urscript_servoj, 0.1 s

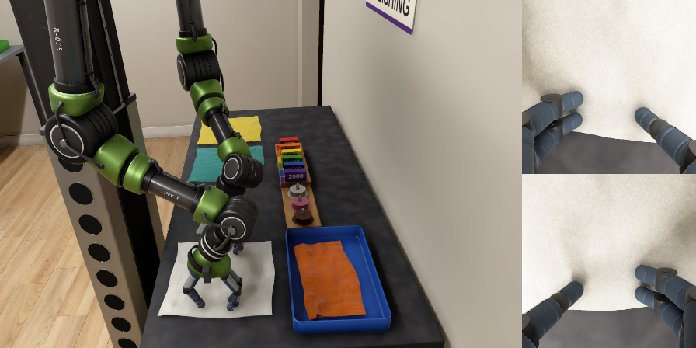R joints 3 -17 84 -9 -105 -13, 241 -244 18, 2 1 -100, 98 20 2, 49, tips 0 -34 145, 12 33 147, -12 32 147. L joints -55 -2 70 35 -87 58, 205 -62 17, 1 0 -100, -98 -19 -1, 50, tips 0 34 145, 12 -33 147, -12 -33 147. Torso joints 837. Base. Camera 511 -878 737, -20 84 -50, 98 21 -5
servoj([0.0479, -0.3002, 1.4726, -0.1566, -1.8336, -0.2349]) # right
rq_move(155) # right
set_thumb([0.000, -0.034, 0.145]) # right
set_index([0.012, 0.033, 0.147]) # right
set_middle([-0.012, 0.032, 0.147]) # right
servoj([-0.9551, -0.0311, 1.2228, 0.6145, -1.5233, 1.0134]) # left
rq_move(154) # left
set_thumb([0.000, 0.034, 0.145]) # left
set_index([0.012, -0.033, 0.147]) # left
set_middle([-0.012, -0.033, 0.147]) # left
set_torso([0.837])
set_base([0.000, 0.000, 0.0000])

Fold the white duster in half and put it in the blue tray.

servoj([0.0496, -0.3044, 1.4732, -0.1555, -1.8277, -0.2353]) # right
rq_move(173) # right
set_thumb([0.000, -0.027, 0.144]) # right
set_index([0.012, 0.027, 0.146]) # right
set_middle([-0.012, 0.026, 0.146]) # right
servoj([-0.9604, -0.0338, 1.2235, 0.6146, -1.5172, 1.0165]) # left
rq_move(179) # left
set_thumb([0.000, 0.024, 0.144]) # left
set_index([0.012, -0.025, 0.146]) # left
set_middle([-0.012, -0.025, 0.146]) # left
set_base([0.000, 0.000, -0.0004])
